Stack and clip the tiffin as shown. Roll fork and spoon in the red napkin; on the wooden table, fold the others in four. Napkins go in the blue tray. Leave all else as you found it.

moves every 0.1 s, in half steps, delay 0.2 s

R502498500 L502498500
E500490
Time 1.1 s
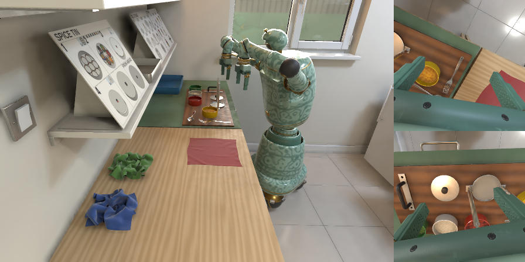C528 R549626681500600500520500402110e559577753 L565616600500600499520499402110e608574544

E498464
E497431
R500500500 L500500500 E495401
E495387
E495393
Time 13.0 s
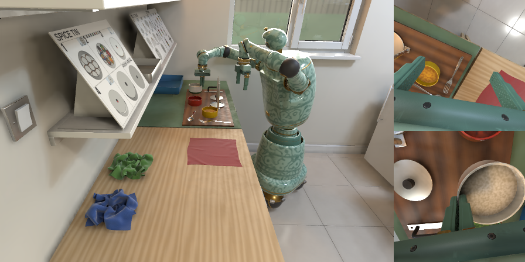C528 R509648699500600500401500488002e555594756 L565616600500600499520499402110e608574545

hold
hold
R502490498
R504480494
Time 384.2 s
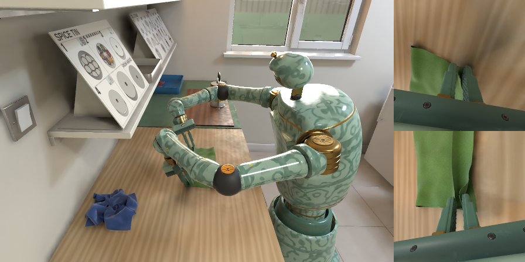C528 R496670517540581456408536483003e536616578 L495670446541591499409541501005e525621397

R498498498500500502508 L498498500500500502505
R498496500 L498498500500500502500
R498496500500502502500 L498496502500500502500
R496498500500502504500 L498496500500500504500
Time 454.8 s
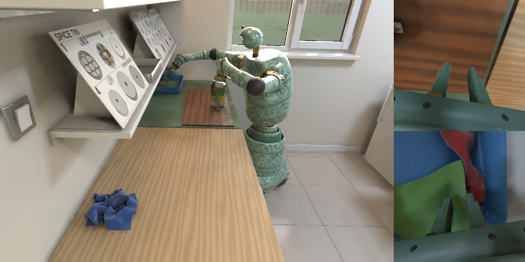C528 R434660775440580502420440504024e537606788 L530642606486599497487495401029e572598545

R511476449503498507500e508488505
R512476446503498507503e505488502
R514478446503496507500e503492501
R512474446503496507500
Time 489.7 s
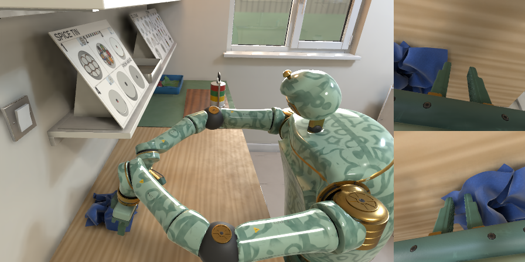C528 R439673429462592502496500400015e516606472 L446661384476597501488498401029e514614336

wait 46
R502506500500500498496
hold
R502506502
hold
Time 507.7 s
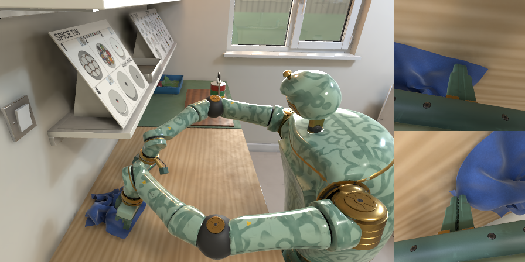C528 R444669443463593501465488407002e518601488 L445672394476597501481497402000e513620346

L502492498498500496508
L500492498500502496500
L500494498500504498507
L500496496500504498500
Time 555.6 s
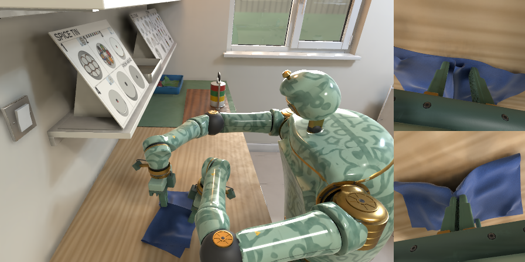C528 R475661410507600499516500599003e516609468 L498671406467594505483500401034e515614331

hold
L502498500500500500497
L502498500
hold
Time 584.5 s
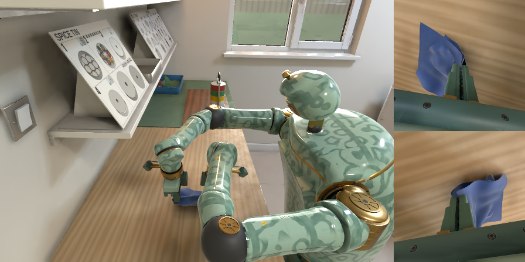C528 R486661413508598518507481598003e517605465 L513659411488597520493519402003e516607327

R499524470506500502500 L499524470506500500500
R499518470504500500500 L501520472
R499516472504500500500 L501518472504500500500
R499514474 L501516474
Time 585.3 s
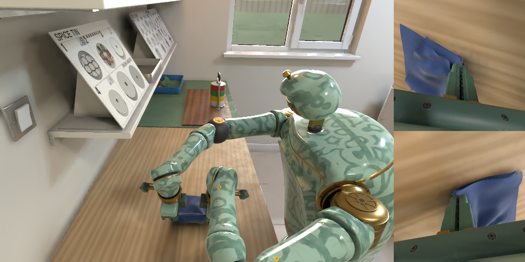C528 R485669401509597524507475597003e520609448 L513668399488596526493525403003e523615313

L502500498
hold
hold
hold
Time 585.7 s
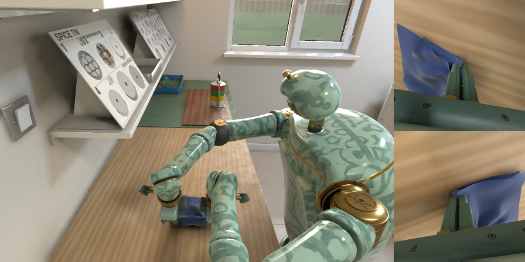C528 R485670400508597524507475597003e520609447 L513669398488596527493526404003e524616312

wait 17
L500498500
L500498500500500502511
L500498500
hold
hold
hold
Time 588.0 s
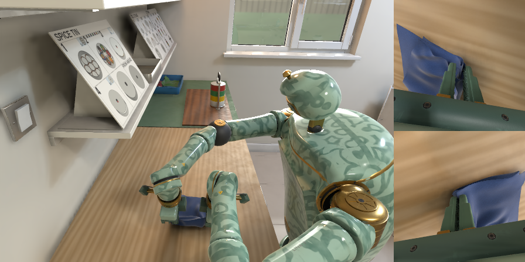C528 R485670400508597524507475597003e520609447 L512669398487596527493526404014e524616312

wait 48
L504500500500498504500
L508502500500498506500
L508502500500498508500
L508500500500498510500
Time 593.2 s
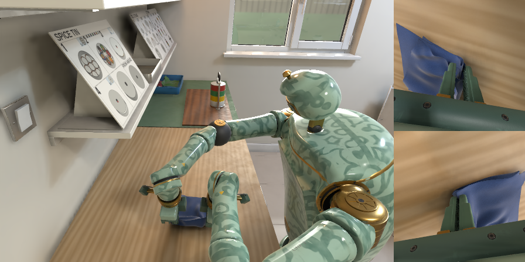C528 R485670400508597524507475597003e520609447 L513669398485595527493526404014e524616312

L508500500502496510500
L508500502502498508500
L504500500500498504500
L502500500
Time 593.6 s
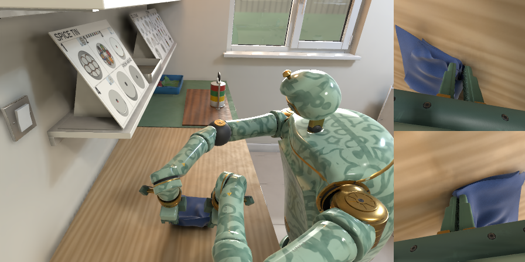C528 R485670400508597524507475597003e520609447 L514669398478594527493526404014e524617311

hold
hold
L500498500500500500504
L500498500500502500510
L502498500
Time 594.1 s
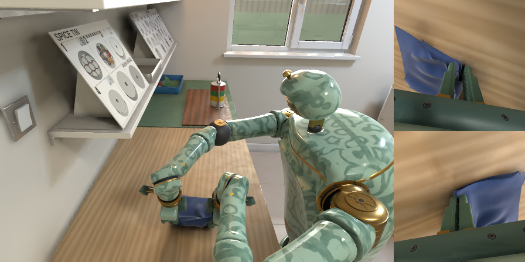C528 R485670400508597524507475597003e520609447 L514669398477594527494526404018e524617312

L504496498500500498504
L506492498498500496500
L506488498496502494500
L510482494494502492500
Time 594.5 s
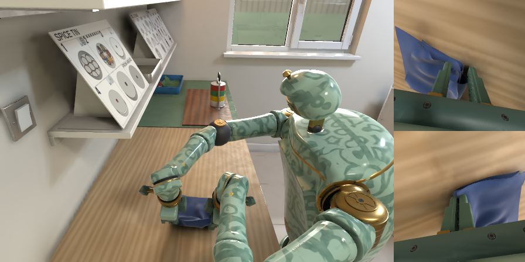C528 R485670400508597524507475597003e520609447 L515669398479594527494526404028e524616311

L514478489494502490500
L511474481492502490500
L507472472492502490503
L500470460490502492500
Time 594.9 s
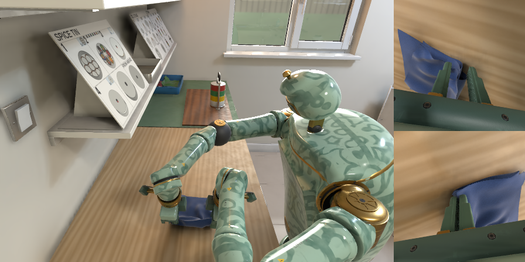C528 R485670400508597524507475597003e520609447 L517665396485596523494522403028e524611311

L496468452490502496500
L494468448490500496500
L494468448490500496500
L492470448490500496500
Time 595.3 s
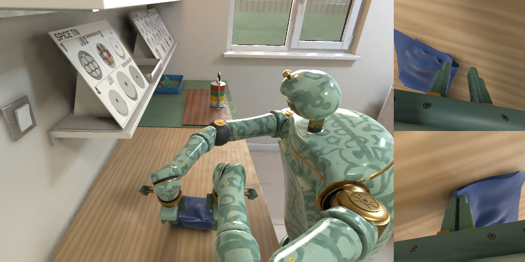C528 R485670400508597524507475597003e520609447 L516658386490598516493515401031e528604306

L492472452492500496500
L494478464494500498500
L499486476
L500494490496500500500
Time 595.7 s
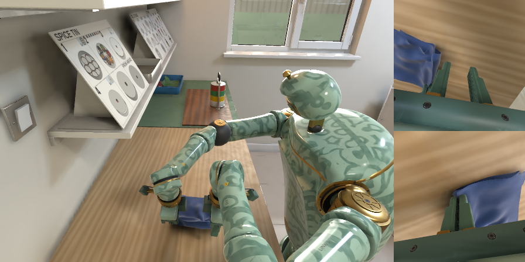C528 R485670400508597524507475597003e520609447 L515653377492599511494511401031e533600300

L500498496
hold
L502498500
L502498502
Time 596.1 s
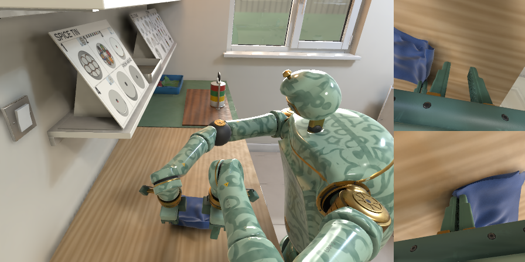C528 R485670400508597524507475597003e520609447 L515652375492599509493509401031e534600299

L504500508500502498500
L507504516498504498496
L513506527496506496500
L518508539494506496497
L522512551494508494500
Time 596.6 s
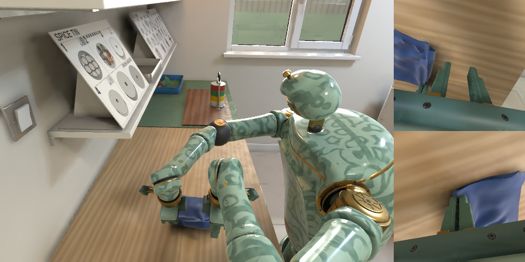C528 R485670400508597524507475597003e520609447 L516652378494599508491507401027e531599303

L527514557494510494496
L527516557492512492500
L525516555494512492494e465504570
L520520551496510492500e471514561
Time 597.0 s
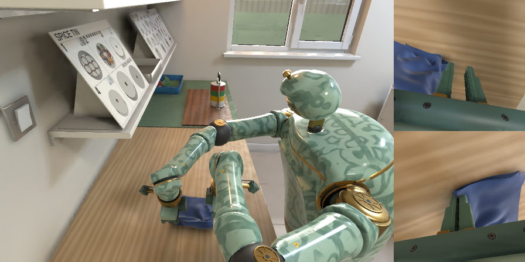C528 R485670400508597524507475597003e520609447 L520655388498600503485503401020e522597316

L516524547496508492495e475518557
L514528543498508492500
L512528540498508492493
L510526534500508492500
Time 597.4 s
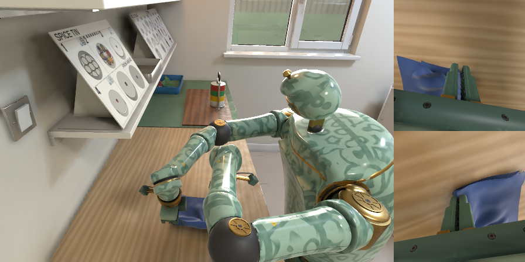C528 R485670400508597524507475597003e520609447 L524661400505600499478500402007e516600329

L505522530500506494500
L505516522500504496500
L505510514500504496500
hold
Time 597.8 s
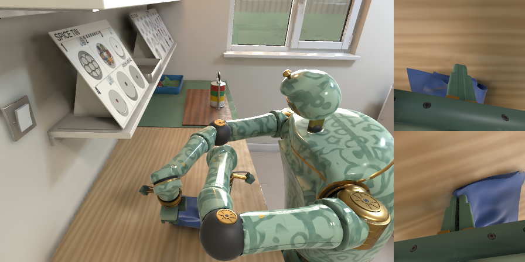C528 R485670400508597524507475597003e520609447 L525665406509600497474500404000e514604336

hold
L500498500
hold
hold
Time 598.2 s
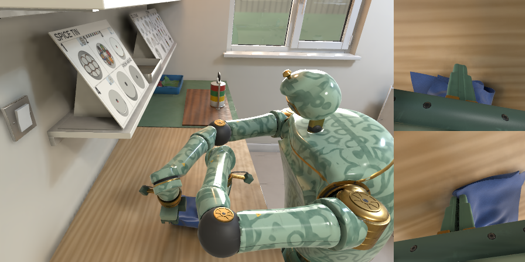C528 R485670400508597524507475597003e520609447 L525666407511599497472500404000e514605337

L500502506
L500506510500502500500
L499510518500504500500
L499510520500504502500
L499508516500504500500
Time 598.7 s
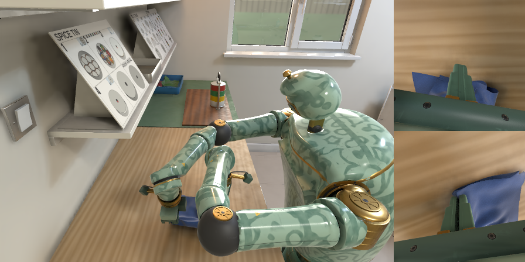C528 R485670400508597524507475597003e520609447 L525667409511599497471500404000e513606339

L500506510500502500500
L500502504
hold
hold
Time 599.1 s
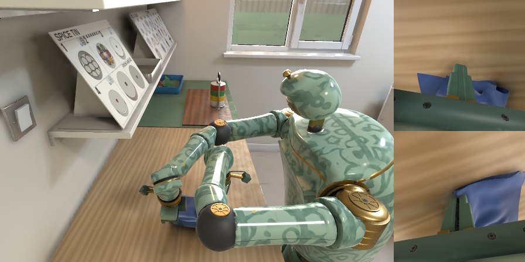C528 R485670400508597524507475597003e520609447 L524669411511599497469500405000e513607342

hold
L502502500
hold
L502502500
L502502500
L502504500
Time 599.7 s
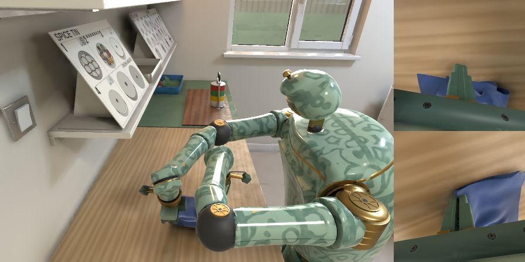C528 R485670400508597524507475597003e520609447 L524670411510599497469500405000e513607342

hold
L502502500
L502502500
L504502502
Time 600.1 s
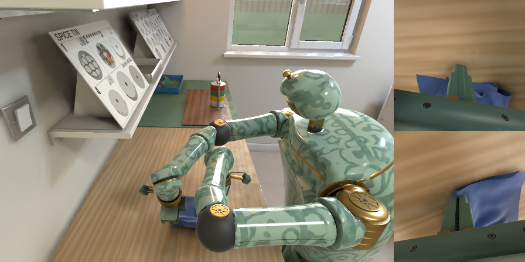C528 R485670400508597524507475597003e520609447 L525670411510599497469500405000e513608342

L506502506
L508502506
L508502506
L508502506
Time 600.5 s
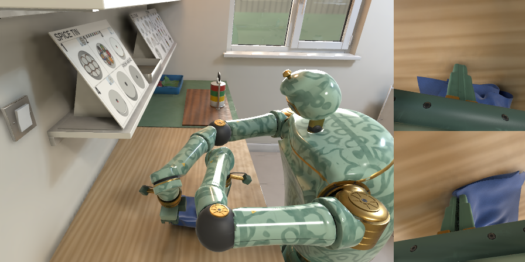C528 R485670400508597524507475597003e520609447 L526671412510599497469500405000e513608343

L506502504
hold
hold
hold
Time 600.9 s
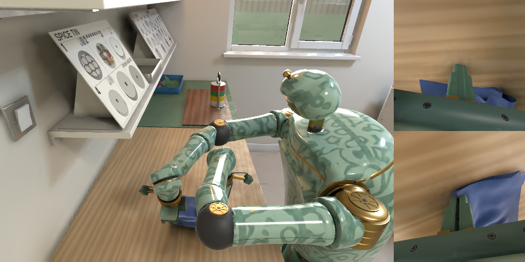C528 R485670400508597524507475597003e520609447 L527672413510599497469500405000e513608344

L500494498500500502500
L500488492
L499480484502498506500
R500498500 L499472478502498508500
R500496500498500500500 L499464472502498508500
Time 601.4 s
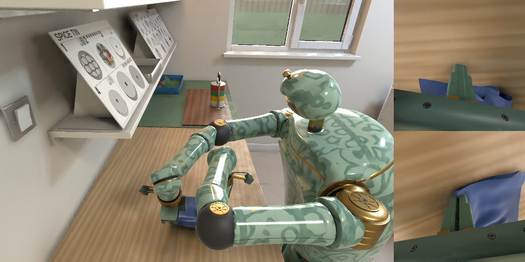C528 R485670400508597524507475597003e520609447 L526669411508600497470500405000e513606341

R502494500 L496460464502496510500
R502494502498498502500 L494460456502494510500
R502492502496498502500 L492460450502494508510
R502488504496500504500 L487462443500494508507
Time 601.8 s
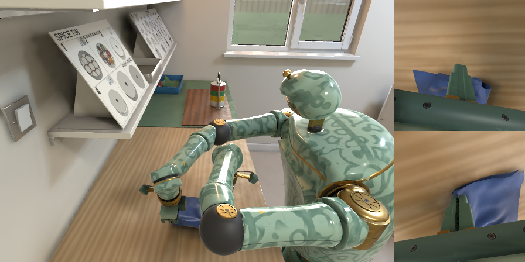C528 R485669401507597523507477597003e520609448 L525660402500600500473500404000e515600333

R502486506496500504500 L483466433500494508500e529486431
R502484506496500504500 L481466427500492506504
R502484506496498504500 L481468427500492506506
R502484508494498506500 L481468431500494506500
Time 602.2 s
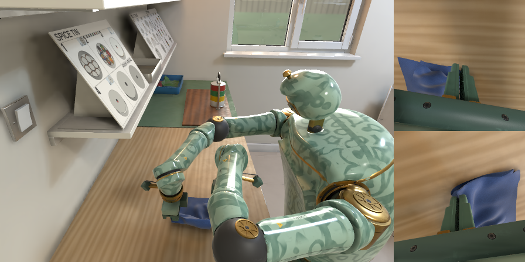C528 R485667401505598520507480598003e519608453 L522654390496600501478500403006e522596317

R504482510494498508500e493500532 L483470433500494506504
R505478512494500508500 L483476439500496504500
R507474514494500510500 L484480447498496502505
R507472516497498512500 L486484459498498502500
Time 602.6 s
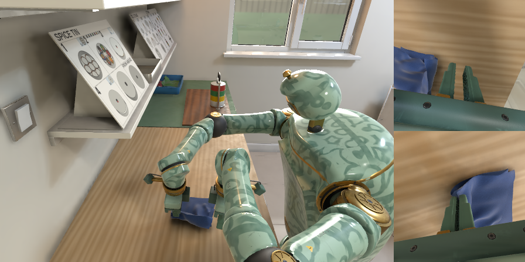C528 R486662404498599515507485599003e517607460 L518647374492600502482501402019e532594303

R507468518497498514500 L486484463498498502505
R509468518495498514500 L486486467500500502500
R509466520495498514500 L486488467500500502504
R509466520495498514500 L489490468
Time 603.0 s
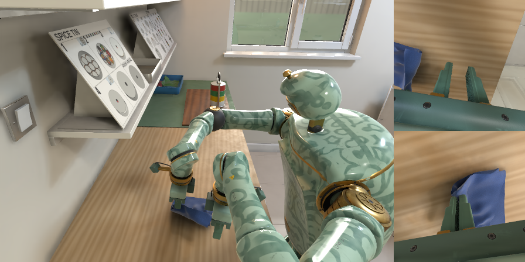C528 R487656407487599511507490599003e516604469 L515645367490599502482500402028e538594297

R509466520495500514500 L491488470
R509466518497500514500 L493490478
R509464518497498516500 L493494484
R511462518497498516500 L493496488
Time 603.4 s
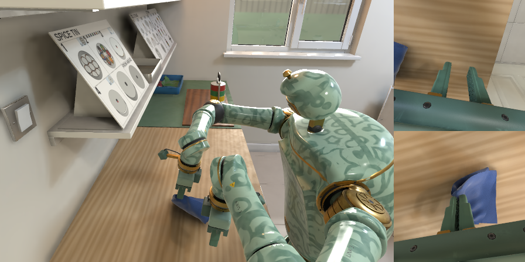C528 R489649411478597508508494600003e517600477 L513643361490599502483500402028e542595293

R511460520497500516500 L496496494500500500503
R511460518499500516500 L498496496
R511460518499500516500
R511460516497500518500 L498498498
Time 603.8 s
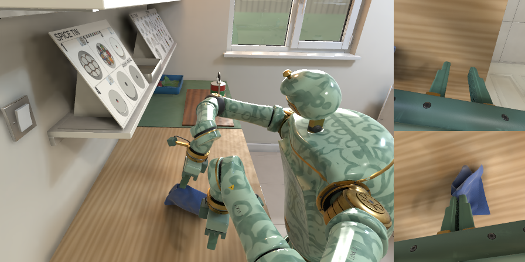C528 R491640415464593505507497600003e518596483 L512642360490599502483500402031e543595292

R511462516497500516500 L498498498
R511462516499500516500
R509460514501500516500 L500498498
R508460510501500514500
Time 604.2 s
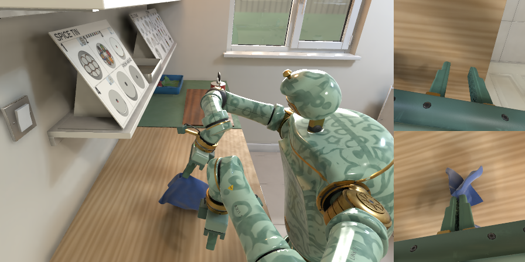C528 R492633418454589503507500600003e520591488 L512642359490599502482500402031e543596292

R508458508501500512500
R506460508501500512500
R506462508503500514500e508480508 L500500498
R506464508503500512500
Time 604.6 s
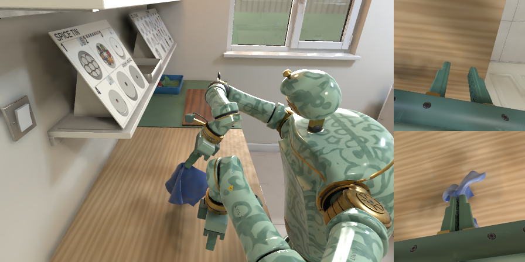C528 R494624420445583503507501600003e522585490 L511642359490599502482500402031e543596292

R506468506500500510500
R506478504500500508500
R504486504
R502492502 L500498500
